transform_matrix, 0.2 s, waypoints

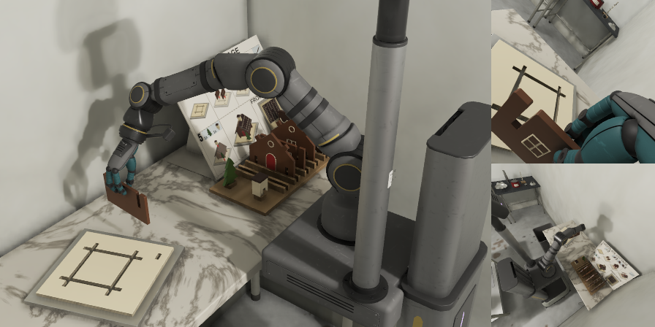R 520 245 150, 0 0 -100, 8 100 0, 4, tips 12 31 105, 18 47 106, 3 48 105. Base. Camera -429 988 946, 53 -66 -53, -79 -61 -3
matrix: -0.997 0.077 0.000 0.520 0.077 0.997 -0.003 0.245 0.000 -0.003 -1.000 0.150; gripper: 0.004; thumb: 0.012 0.031 0.105; index: 0.018 0.047 0.106; middle: 0.003 0.048 0.105
base: 0.000 0.000 0.000

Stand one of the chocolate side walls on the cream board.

matrix: -0.965 -0.264 0.001 0.510 -0.264 0.965 0.001 0.298 -0.001 0.001 -1.000 0.126; gripper: 0.000; thumb: 0.012 0.038 0.102; index: 0.018 0.044 0.104; middle: 0.003 0.044 0.104
